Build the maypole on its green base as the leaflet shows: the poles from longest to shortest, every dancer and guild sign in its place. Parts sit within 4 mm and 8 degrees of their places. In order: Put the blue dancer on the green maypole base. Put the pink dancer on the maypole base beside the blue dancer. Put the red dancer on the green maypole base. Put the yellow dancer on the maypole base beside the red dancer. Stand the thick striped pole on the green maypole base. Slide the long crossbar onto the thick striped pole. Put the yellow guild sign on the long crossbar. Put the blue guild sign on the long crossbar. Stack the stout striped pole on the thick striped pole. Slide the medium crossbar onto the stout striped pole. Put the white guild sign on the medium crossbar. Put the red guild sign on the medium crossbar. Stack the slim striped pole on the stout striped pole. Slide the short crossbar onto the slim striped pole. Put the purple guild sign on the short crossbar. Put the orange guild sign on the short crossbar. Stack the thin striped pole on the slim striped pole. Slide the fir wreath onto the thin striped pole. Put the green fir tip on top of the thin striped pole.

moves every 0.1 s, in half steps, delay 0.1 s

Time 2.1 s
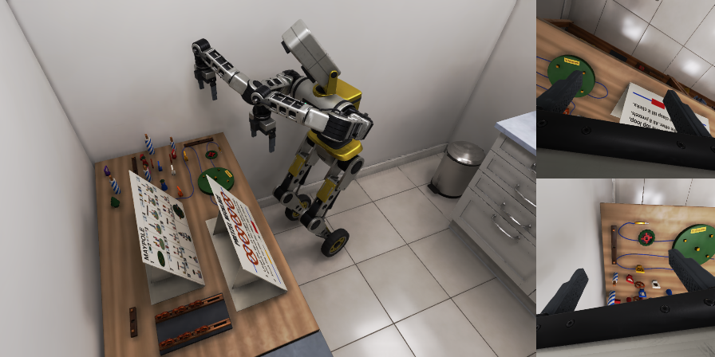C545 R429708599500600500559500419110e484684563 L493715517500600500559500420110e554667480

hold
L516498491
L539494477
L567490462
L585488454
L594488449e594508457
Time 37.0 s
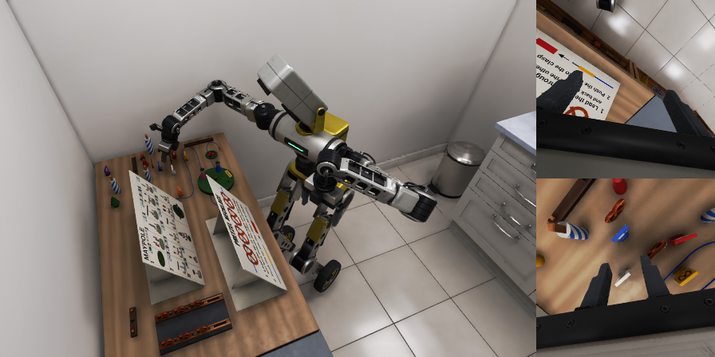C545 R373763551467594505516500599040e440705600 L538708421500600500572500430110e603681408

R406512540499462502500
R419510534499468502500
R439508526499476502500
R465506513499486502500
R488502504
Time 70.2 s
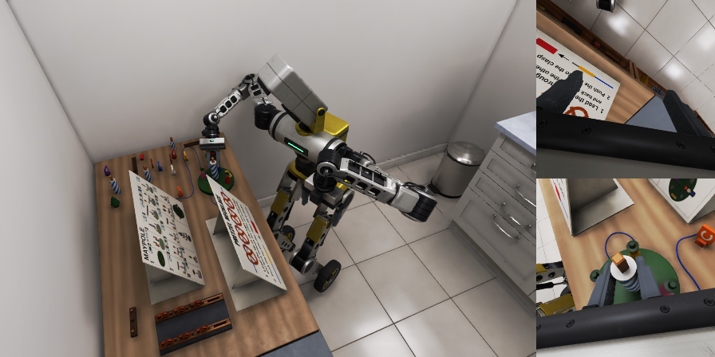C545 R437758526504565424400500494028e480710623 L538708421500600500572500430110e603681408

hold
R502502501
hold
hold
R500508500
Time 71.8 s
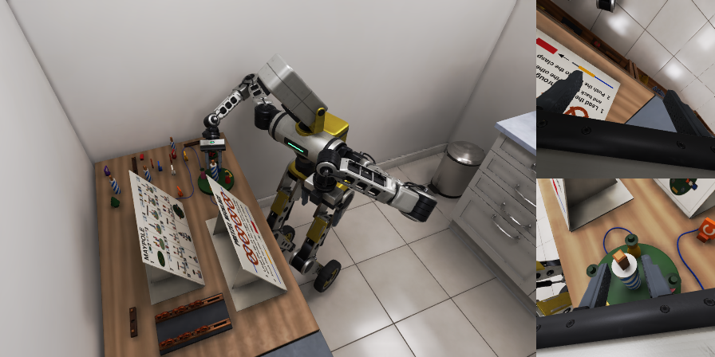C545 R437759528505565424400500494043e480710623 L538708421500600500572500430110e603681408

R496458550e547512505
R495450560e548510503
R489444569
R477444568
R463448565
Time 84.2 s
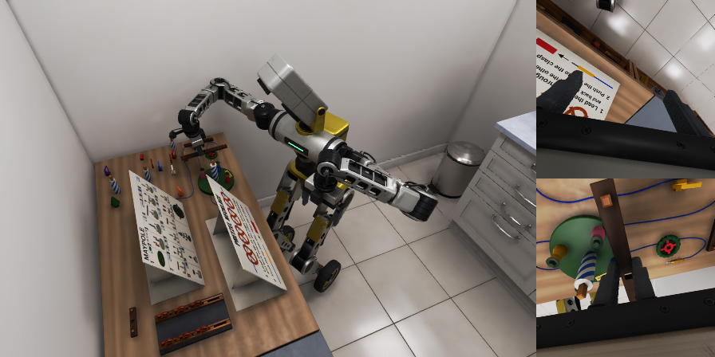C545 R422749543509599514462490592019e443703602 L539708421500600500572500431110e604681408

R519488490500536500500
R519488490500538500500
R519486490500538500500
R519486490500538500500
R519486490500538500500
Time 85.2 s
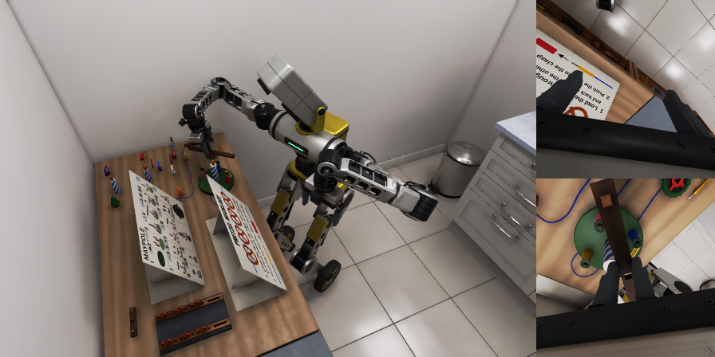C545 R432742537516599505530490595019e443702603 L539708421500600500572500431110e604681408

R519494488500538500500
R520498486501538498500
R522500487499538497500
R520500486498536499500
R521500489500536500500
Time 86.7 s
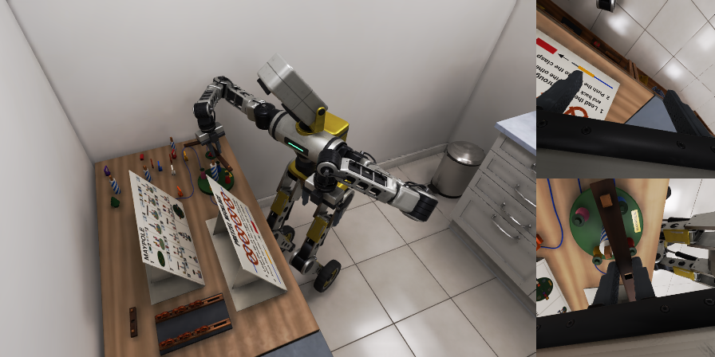C545 R440742532514599493583492555019e446702606 L539708421500600500572500431110e604681408

R475526503499500504500
R489520500
R496514500
R500512500
R500510500
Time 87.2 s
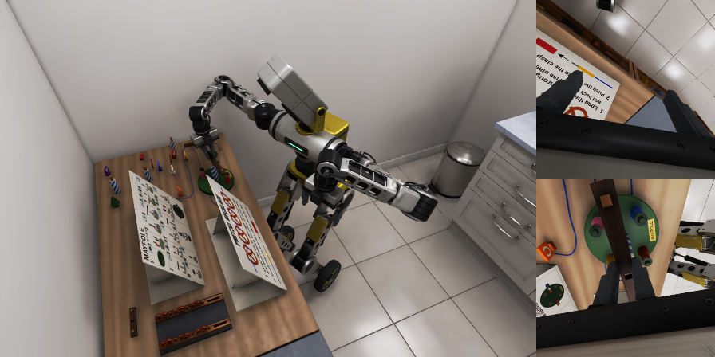C545 R435747532512599491583495555019e447702606 L539708421500600500572500431110e604681408

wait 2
R500500500
hold
R500502500
R500508500
R500516500
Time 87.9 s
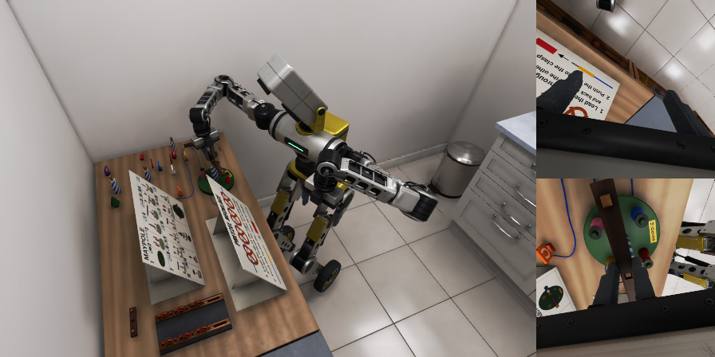C545 R435749532512599491583495555019e447702606 L539708421500600500572500431110e604681408

R500520500
R500520500
R500514500
R500508500500500500515
hold
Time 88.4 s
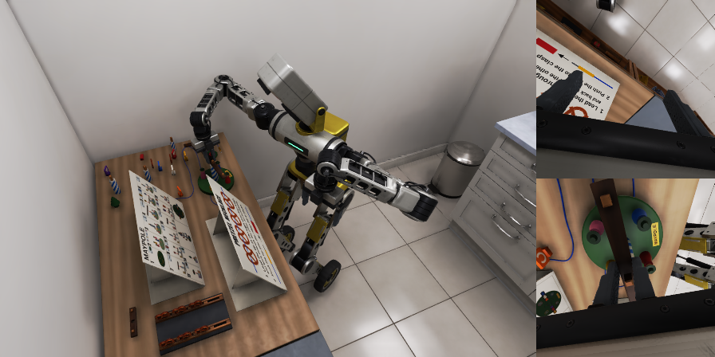C545 R435753532512599491583495555019e447702607 L539708421500600500572500431110e604681408

hold
hold
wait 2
R497474503
R493448508
R480432518499502502500
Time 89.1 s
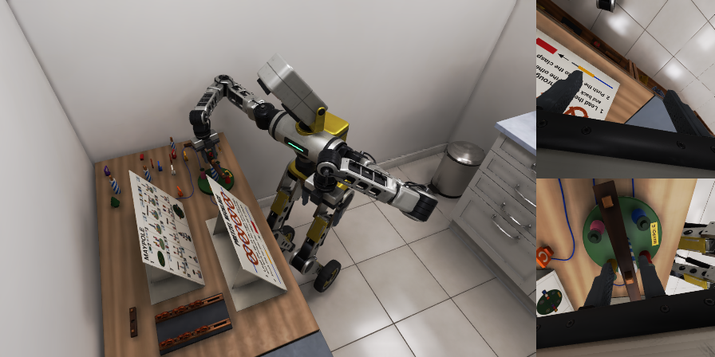C545 R434750533512599491583495555034e447702607 L539708421500600500572500431110e604681408

R465434530501504503497
R445466550503510503500e513504511
R428508565507514505500
R425542568507516505500
R430560566507514505500
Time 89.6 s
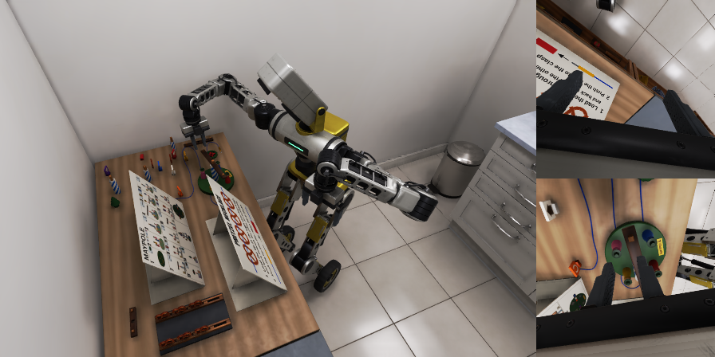C545 R419744546508599493588496547031e452701610 L539708421500600500572500431110e604681408

R434566563506514507500
R434568563505516508500
R432570562508516507500
R434568561508514507500
R444558552506512507500
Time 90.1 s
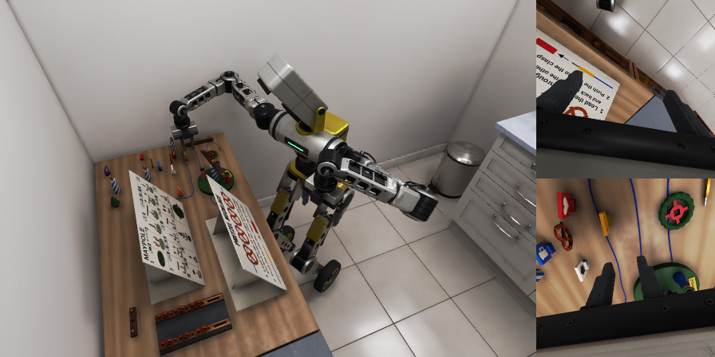C545 R401761563503600498594498534031e454700611 L539708421500600500572500431110e604681408

R457544539504510506500e489510494
R474526522
hold
hold
hold
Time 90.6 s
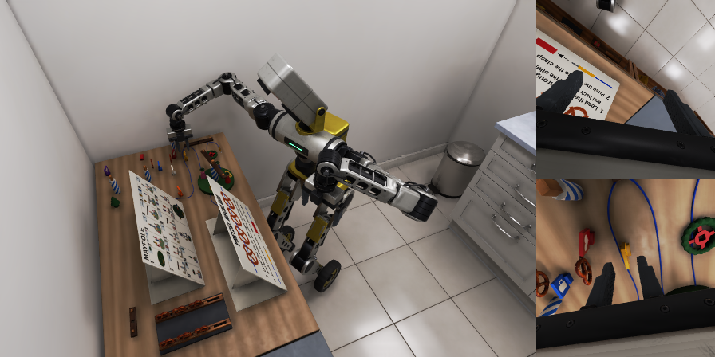C545 R395767568500600500595500530031e453701611 L539708421500600500572500431110e604681408

hold
R500518500500502500500
R501536498
R501546498
R498544499
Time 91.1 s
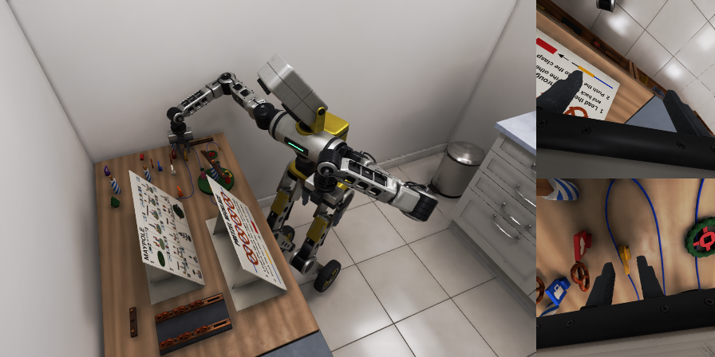C545 R396773568500600500596500529031e452701610 L539708421500600500572500431110e604681408

R500536500
R500526500
R500514500
hold
hold
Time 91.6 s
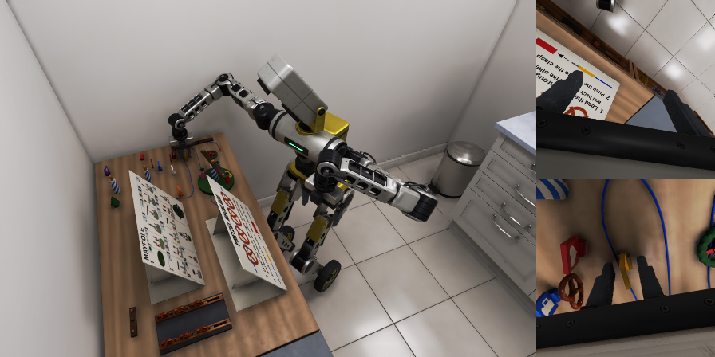C545 R395779568500600500596500529031e450701609 L539708421500600500572500431110e604681408

R500500500500500500469
hold
hold
hold
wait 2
R500476500
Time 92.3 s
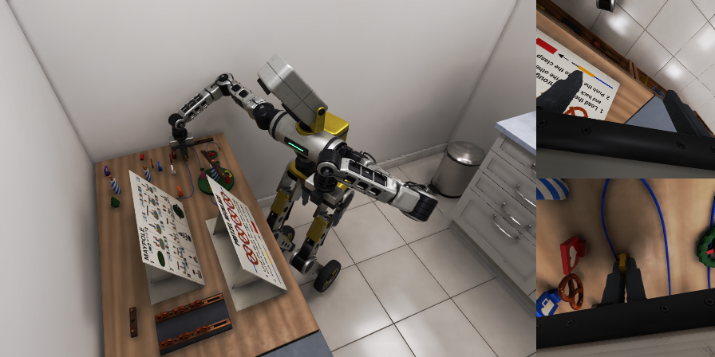C545 R395779568500600500596500529005e450701609 L539708421500600500572500431110e604681408

R503450499
R511428489
R522420476500496500500
R538424457500494500500
R551436444500492500500
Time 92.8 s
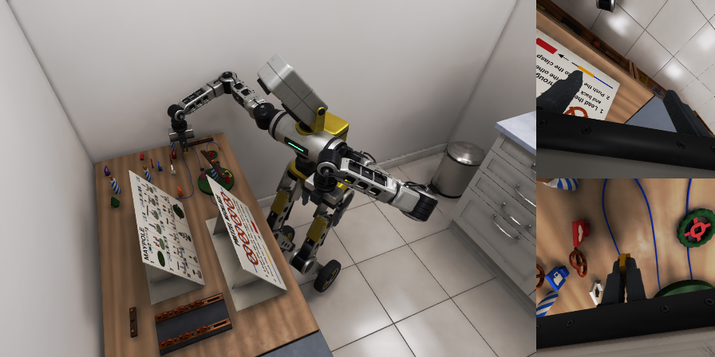C545 R399764564500600500595500531005e453700611 L539708421500600500572500431110e604681408

R558444436501490498500e494510498
R559446435501490498500
R560448433498490499500
R563454430498490499500
R564460428501490498500
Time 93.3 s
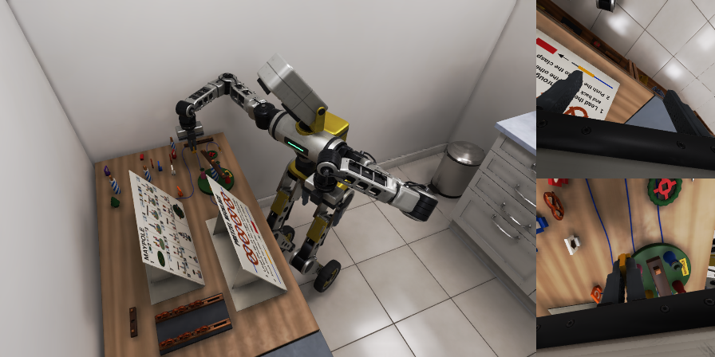C545 R414749548499600500592501539005e452701610 L539708421500600500572500431110e604681408

R566466427501490498500
R566472427499490497500
R569478425498490499500
R569486424500490500500
R569492424500490500500
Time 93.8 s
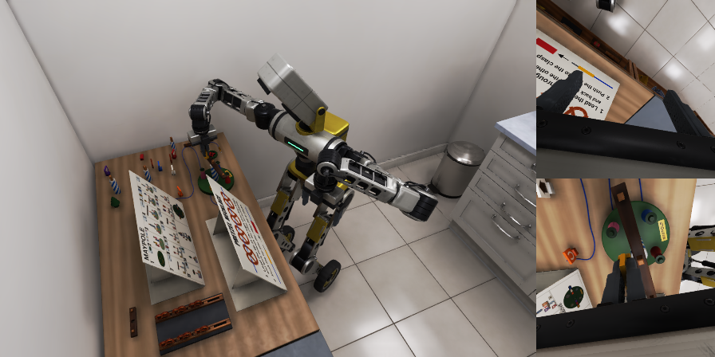C545 R432741528499600500588500547005e440703600 L539708421500600500572500431110e604681408

R568496423499490497500
R566498427499492497500e449502408
R550500446500494500500
R532500467500496500500
R522500476498496499500e490488470 Le499502502
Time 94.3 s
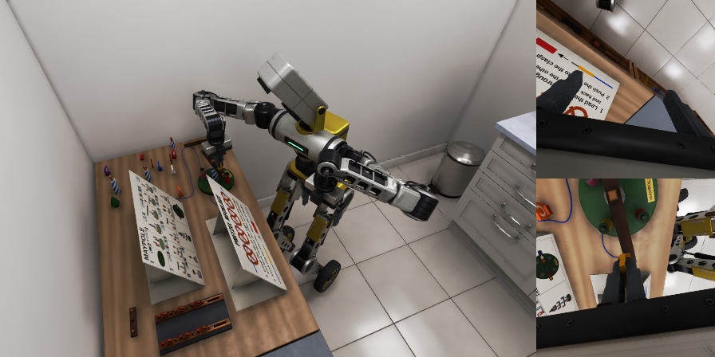C545 R448740511499600501584500554005e426705577 L539708421500600500572500431110e604680408

R517500479e497458484
R511500487e500464494
Re502484501
R500500500
hold
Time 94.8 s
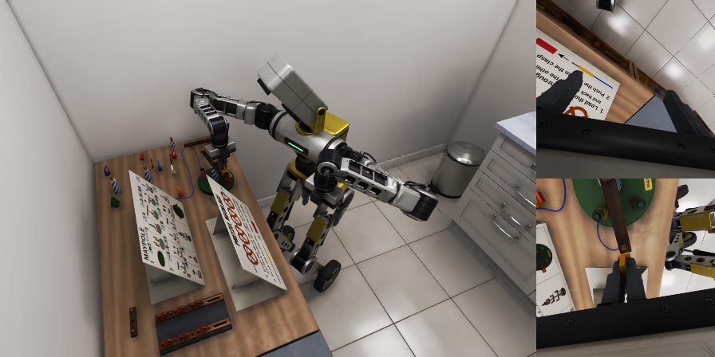C545 R451740507500600500584500555005e425699573 L539708421500600500572500431110e604681408

R497502501
R495514509501498498500
R492526514
R494528511
R496522505501500503500
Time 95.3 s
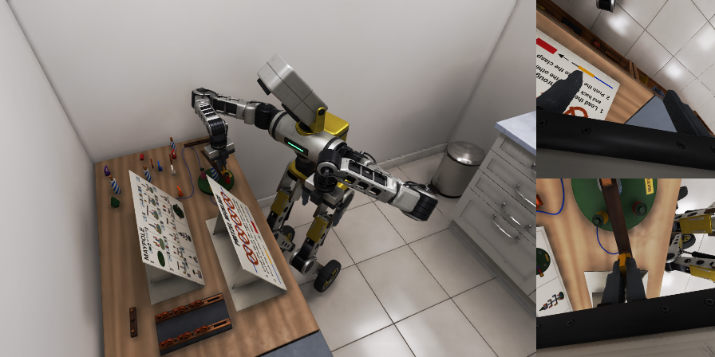C545 R450743509501600500583499555005e426700576 L539708421500600500572500431110e604681408

R500516500
R501512498502500501500
R500510500504500501500
R500510500
R500512500
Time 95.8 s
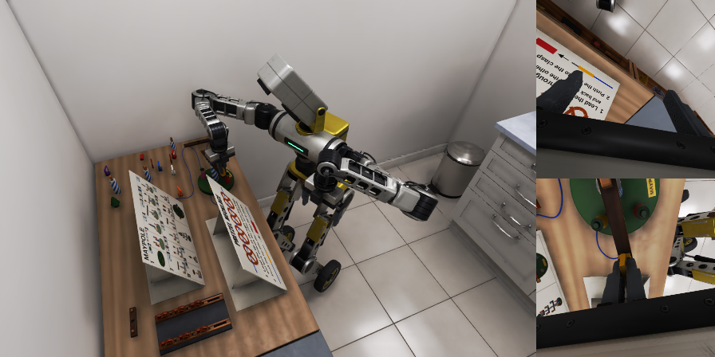C545 R450748509499600502583500555005e426702575 L539708421500600500572500431110e604681408

R499512502502500501500
R499508502
hold
hold
hold
R500500500500500500515
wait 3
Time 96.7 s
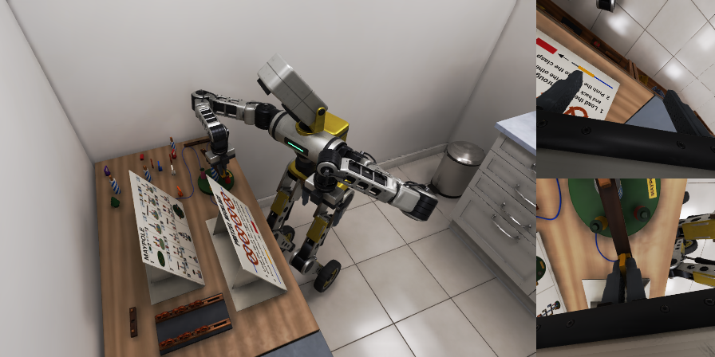C545 R450749509499600503583499555005e425702575 L539708421500600500572500431110e604681408

hold
hold
hold
hold
R501474498
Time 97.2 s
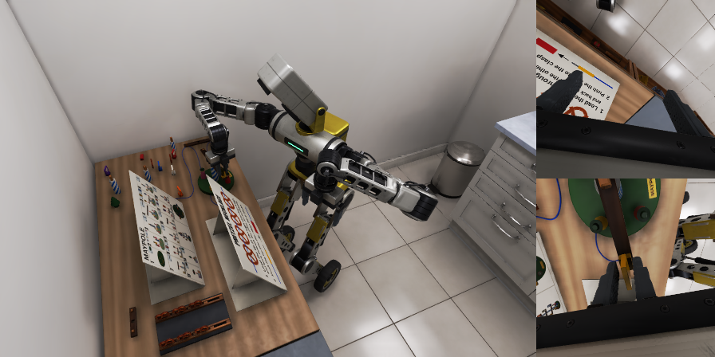C545 R450749509499600503583499555020e425702575 L539708421500600500572500431110e604681408

R498448499500498500540
R487436506500492500500
R471444515500486500500
R445478526500476500500
R424514537500468500500
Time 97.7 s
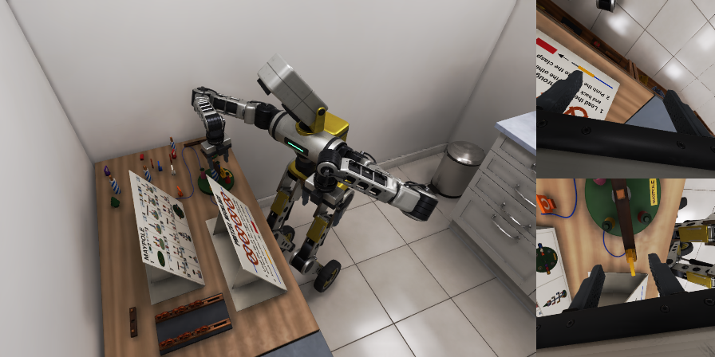C545 R446737511498600502579500562060e426699576 L539708421500600500572500431110e604681408

R413534544501464498500
R413536544500462500500
R413536544500460500500
R413534544500460500500
R413534544500462500500
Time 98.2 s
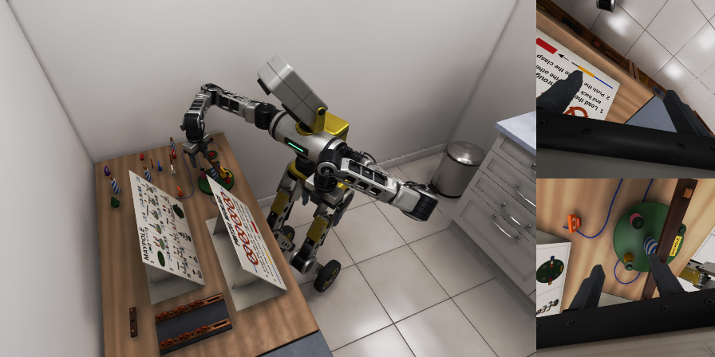C545 R420746524499600502550499586060e434704592 L539708421500600500572500431110e604681408

R414536542499462502500
R414536542499462502500
R413534544500462500500
R413534544500460500500
R414536542500460500500
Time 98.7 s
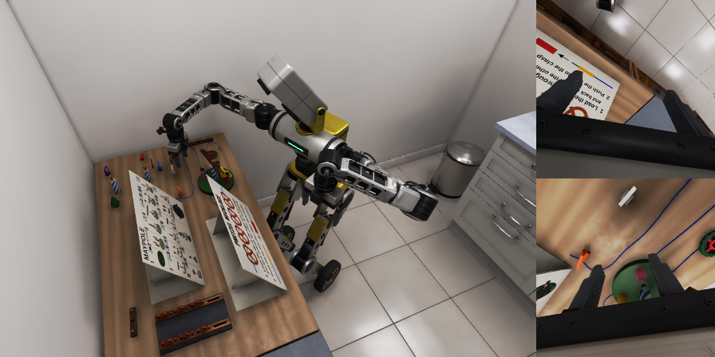C545 R397755536500600501517499598060e437705595 L539708421500600500572500431110e604681408

R414536542500462500500
R414536542500462500500
R414536542497462501500e481502476
R414534540497462501500e477502470
R427528534499466502500e477504466
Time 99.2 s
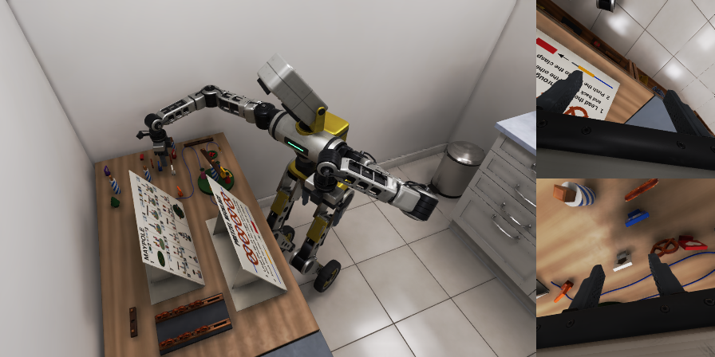C545 R377764546501600500486500599060e434706591 L539708421500600500572500431110e604681408

R444522524499474502500e479508466
R468512511499486502500e486502480
hold
hold
R499500497502500501500
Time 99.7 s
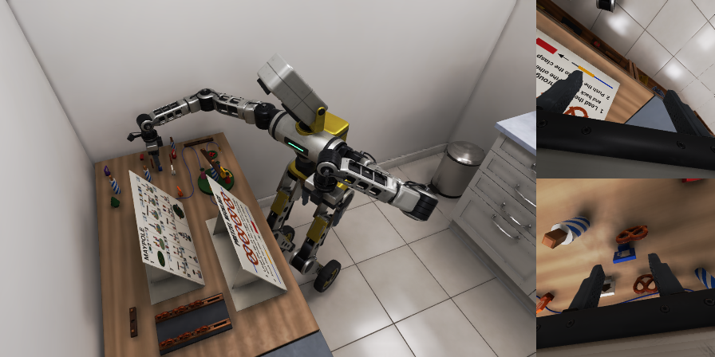C545 R367768551500600500471500596060e430707585 L539708421500600500572500431110e604681408

R498500499
hold
R500502500
R501518498
R499534497500498500500
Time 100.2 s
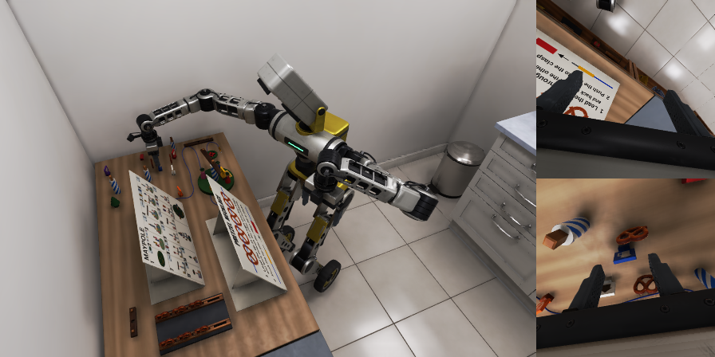C545 R367769551500600500471500596060e430707585 L539708421500600500572500431110e604681408

R498544499
R500544500
R500536500
R500526500
R500514500
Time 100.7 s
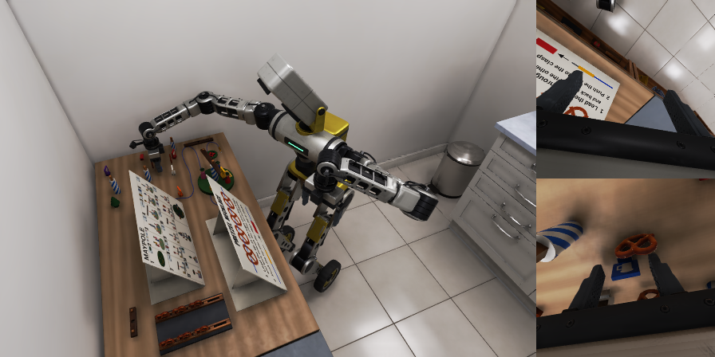C545 R366779550500600500470500595060e429709583 L539708421500600500572500431110e604681408

hold
hold
R500500500500500500460
R500500500500500500460
R500500500500500500460
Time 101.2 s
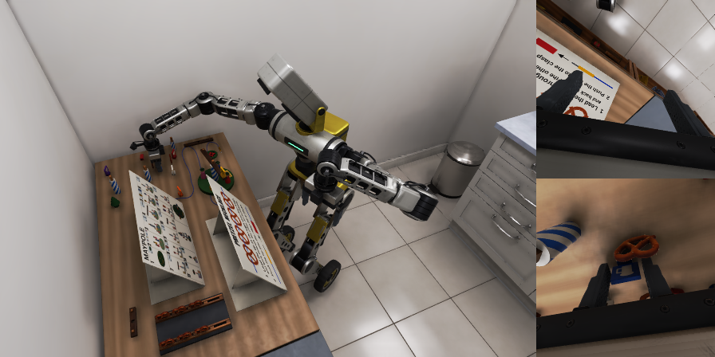C545 R367780550500600500470500595033e429710583 L539708421500600500572500431110e604681408

R500500500500500500490
R500500500500500500490
R500500500500500500490
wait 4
R500476500
R503452499
R517430500500498500500
R536424501500494500500
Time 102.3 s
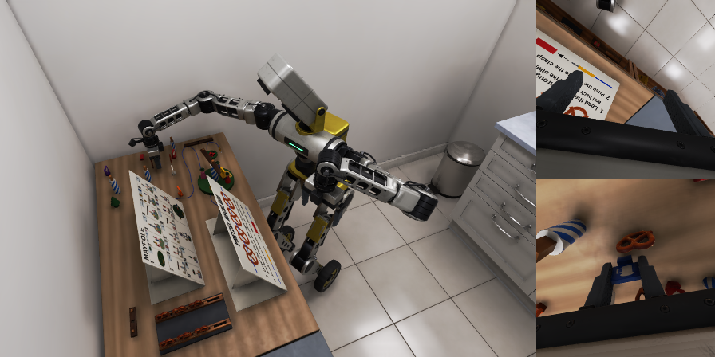C545 R367773550500600500470500595033e429709584 L539708421500600500572500431110e604681408

R559432501500492500500
R581448501499490497500
R592458500499488497500
R594460499501488498500
R595460497501488498500
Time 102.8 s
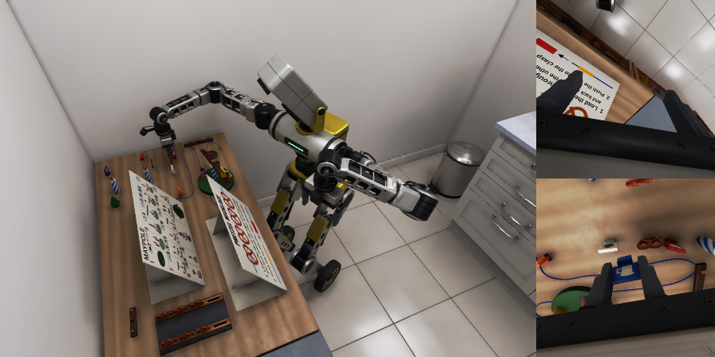C545 R386757550499600500461500592033e438705598 L539708421500600500572500431110e604681408

R595460497499486497500
R594462499499486497500
R594460499501488498500
R594460499501488498500e536506531
R592462499499488497500e531508525
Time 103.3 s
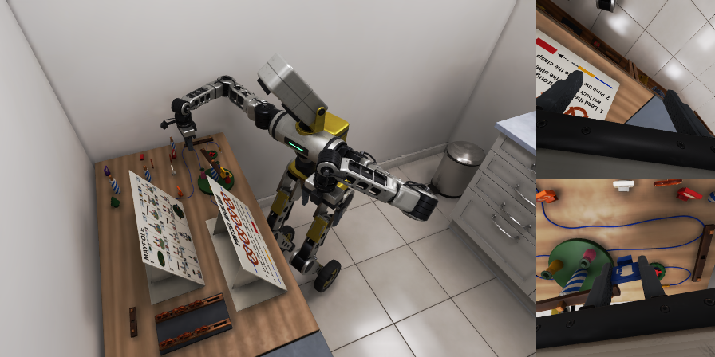C545 R411747550499600500451499587033e450704609 L539708421500600500572500431110e604681408

R577468499499490497500e525508518
R560476499501492498500
R533488498
R511496498499498497500
hold
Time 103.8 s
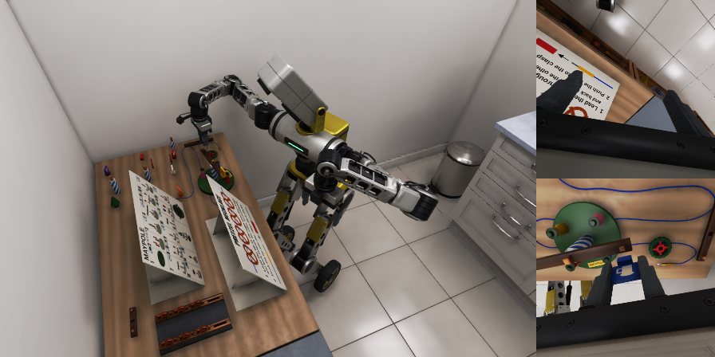C545 R426740550499600500445499584033e456705613 L539708421500600500572500431110e604681408

hold
R493512491504500501500
R485522484506502502500
R488524487
R495518496
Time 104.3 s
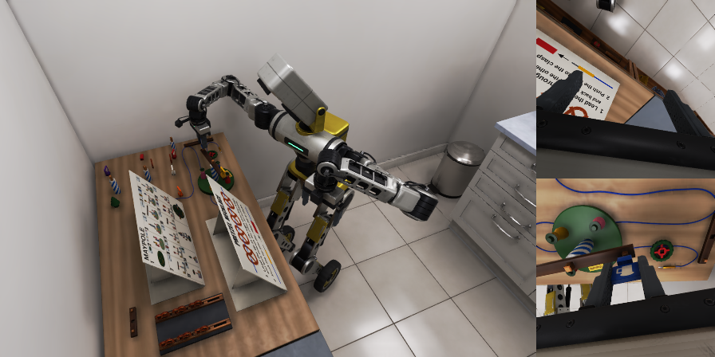C545 R424744548500600503446498584033e453705611 L539708421500600500572500431110e604681408

R500512500
R500510500
R500512500
R500512500
R500508500
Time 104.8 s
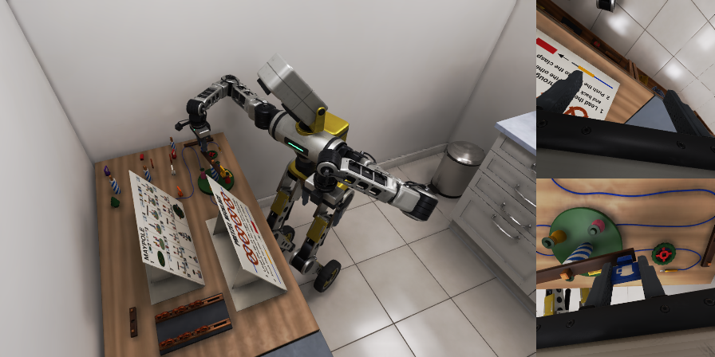C545 R424747548499600502446498584033e454705612 L539708421500600500572500431110e604681408

hold
hold
hold
R500500500500500500515
hold
hold
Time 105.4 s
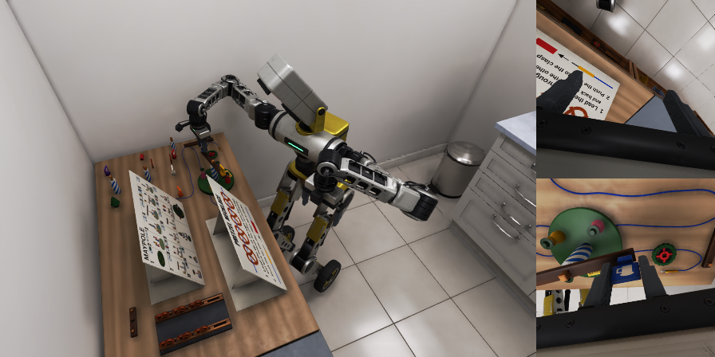C545 R424747548499600502445498584048e454704612 L539708421500600500572500431110e604681408

hold
hold
hold
hold
R500476500
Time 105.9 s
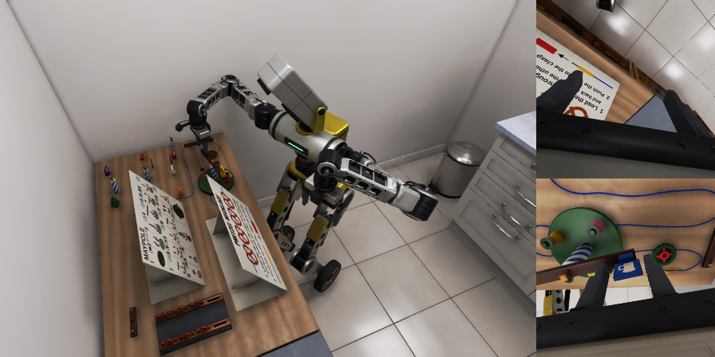C545 R424747548499600502445498584048e454704612 L539708421500600500572500431110e604681408

R498450499499500502504
R486436492498500506500
R466440487495500509500
R436472478491500514500
R411510471488502521500
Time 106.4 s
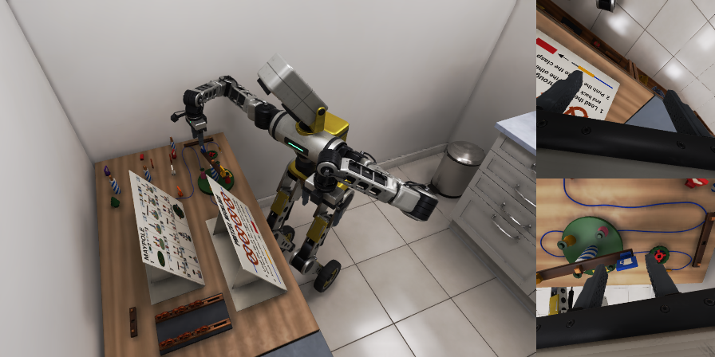C545 R417735545493600498446498584052e449704608 L539708421500600500572500431110e604681408

R397530467484502524500
R394532469484502526500
R394532469484502526500
R395532467483502528500
R394532469483502528500
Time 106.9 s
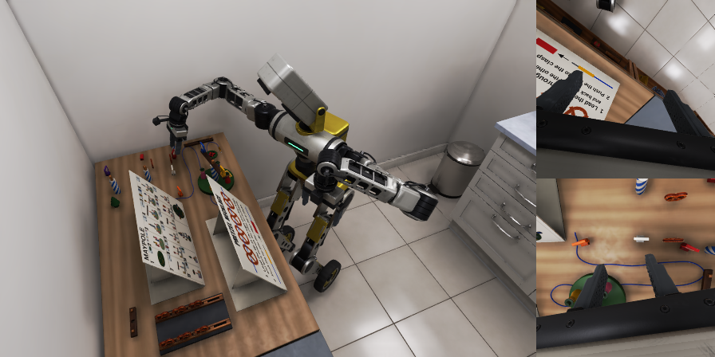C545 R389742536471594484448498586052e445704604 L539708421500600500572500431110e604681408

R394530469483500528500
R394530469483500528500
R394530469484502526500
R394530469484502526500
R397528467485502529500
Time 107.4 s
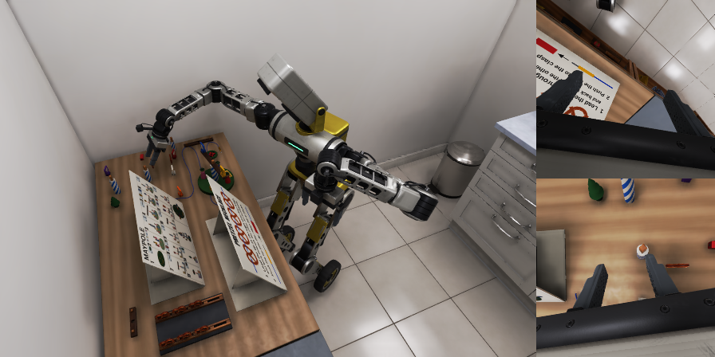C545 R364749529452584473450499586052e439705599 L539708421500600500572500431110e604681408

R396528469485502529500e467508458
R400528471484502526500e466510453
R414522474485502522500e472510455
R435518480489502517500
R463508490494500511500
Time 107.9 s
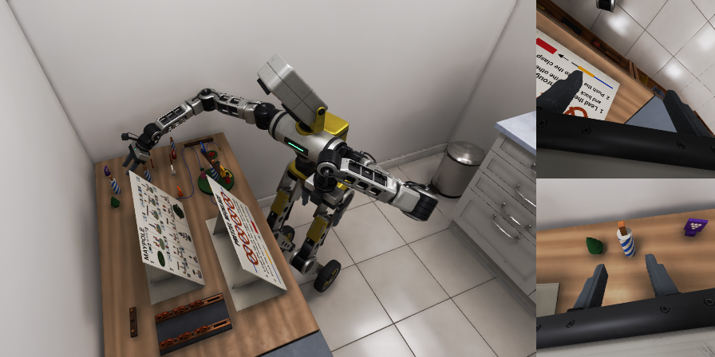C545 R338756520435566463451501587052e430708585 L539708421500600500572500431110e604681408

R488504498498500506500
hold
hold
R480518490
R461536479
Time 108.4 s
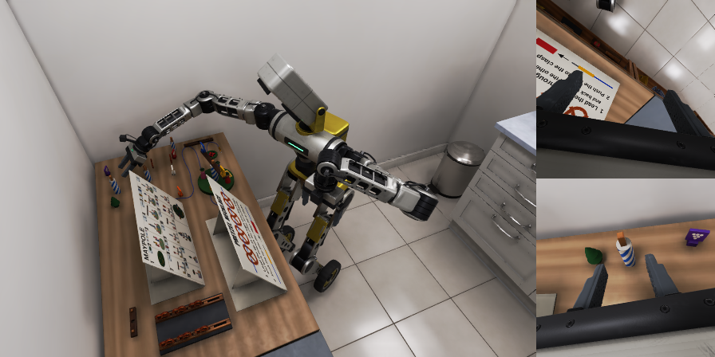C545 R336757520433564463452500587052e429709584 L539708421500600500572500431110e604681408

R452546469
R451546471
R459538478
R471528485
R484514492
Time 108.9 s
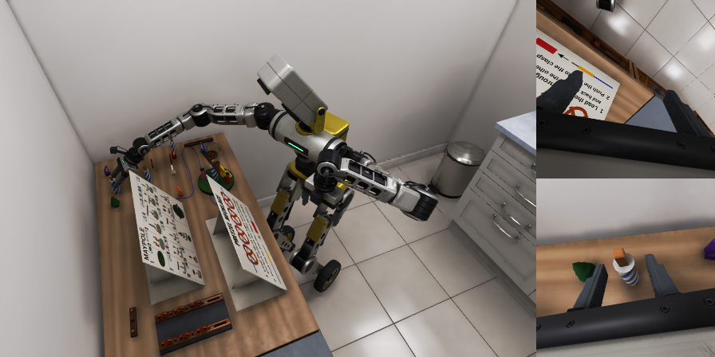C545 R325768513433564463451500587052e424715567 L539708421500600500572500431110e604681408

hold
hold
R500500500500500500460
R500500500500500500460
R500500500500500500460
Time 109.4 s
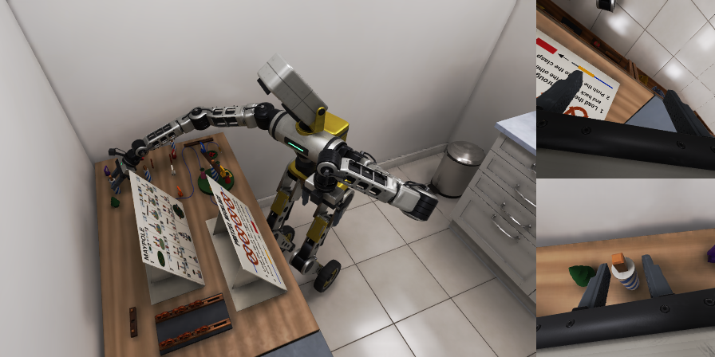C545 R323769513433564463451500587025e423717563 L539708421500600500572500431110e604681408

R500500500500500500490
R500500500500500500490
R500500500500500500490
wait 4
R500476500
R504452501500498500500
R522430504500492500500
R545426506500482500500
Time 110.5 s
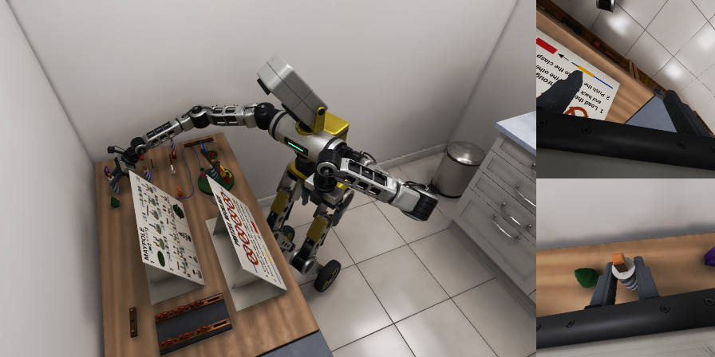C545 R324762513434564462450500587024e424712568 L539708421500600500572500431110e604681408

R569442509500472500500
R588466510500466500500
R596478511500464500500
R600480512501462498500
R600480512499460497500
